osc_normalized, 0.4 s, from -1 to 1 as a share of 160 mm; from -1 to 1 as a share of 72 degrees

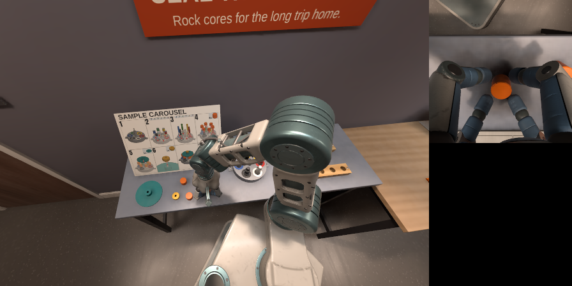R 190 348 25, 0 0 -100, 13 99 0, 40, tips 0 -30 157, 29 0 157, 0 29 158, -29 0 158. Base. Head 31 55. Camera 2 200 714, 49 29 -82, 51 -86 0

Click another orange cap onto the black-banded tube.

[-0.003, 0.003, -0.001, 0.000, 0.000, 0.000, 0.62, 0.000, 0.025, 0.000, -0.026, 0.000, 0.000, 0.000, -0.035, 0.000, 0.032, 0.000, 0.000, 0.000, 0.000, 0.000, 0.000, 0.000]
